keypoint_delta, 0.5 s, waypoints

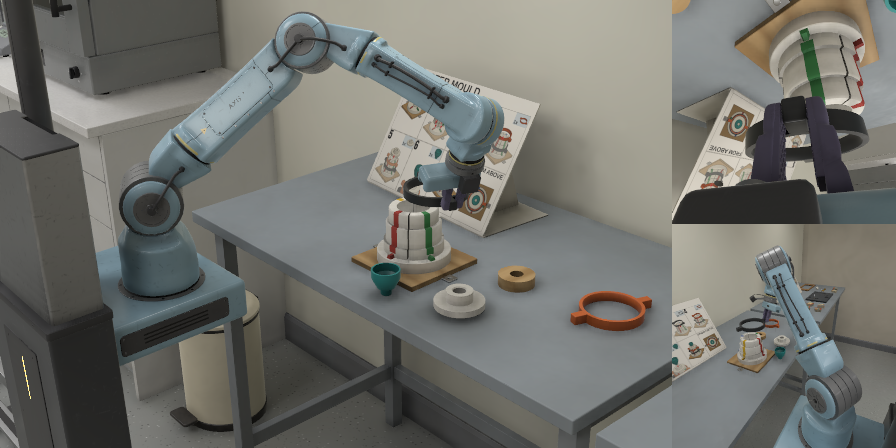R 196 690 1634, -10 93 36, -96 0 -28, 15. Base. Camera 1714, -2 41 91, 100 4 0

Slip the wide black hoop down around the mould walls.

R499514551450500486487500481 B500500500
